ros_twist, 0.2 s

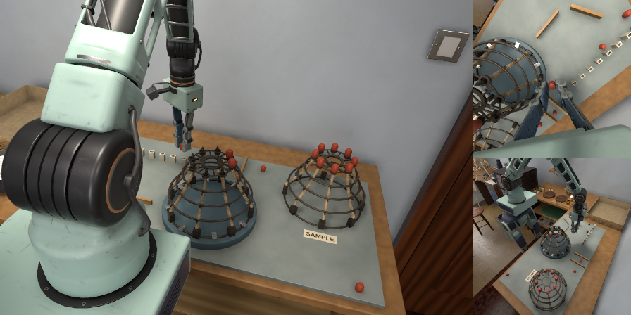R 540 79 162, 0 1 -100, 50 86 1, 18. Base. Camera -218 -219 686, 81 15 -57, 23 -97 8

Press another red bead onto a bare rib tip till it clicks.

twist: {linear: {x: -0.110, y: -0.138, z: 0.189}, angular: {x: 0.00, y: 0.00, z: 0.00}}
gripper: {position: 0.000}
cmd_vel: {linear: {x: 0.000, y: 0.000}, angular: {z: 0.00}}
